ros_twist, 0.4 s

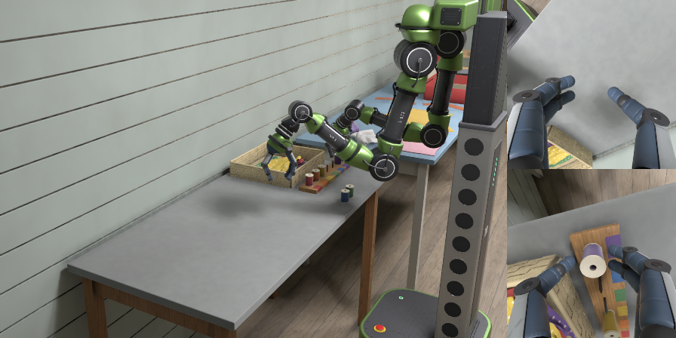R 506 -179 55, 0 0 -100, -99 11 0, 45, tips 0 -32 145, 12 30 146, -12 31 146. L 447 465 183, 0 1 -100, 67 74 1, 45, tips 0 32 145, 12 -31 147, -12 -30 147. Base. Camera -466 2096 897, 50 -80 -35, -85 -53 -1

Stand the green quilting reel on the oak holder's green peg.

right_twist: {linear: {x: -0.002, y: 0.001, z: 0.024}, angular: {x: 0.00, y: 0.00, z: 0.00}}
right_gripper: {position: 0.045}
right_thumb: {thumb_x: 0.000, thumb_y: 0.000, thumb_z: 0.000}
right_index: {index_x: 0.000, index_y: 0.000, index_z: 0.000}
right_middle: {middle_x: 0.000, middle_y: 0.000, middle_z: 0.000}
left_twist: {linear: {x: 0.000, y: 0.000, z: 0.000}, angular: {x: 0.00, y: 0.00, z: 0.00}}
left_gripper: {position: 0.045}
left_thumb: {thumb_x: 0.000, thumb_y: 0.000, thumb_z: 0.000}
left_index: {index_x: 0.000, index_y: 0.000, index_z: 0.000}
left_middle: {middle_x: 0.000, middle_y: 0.000, middle_z: 0.000}
cmd_vel: {linear: {x: 0.000, y: 0.000}, angular: {z: 0.000}}
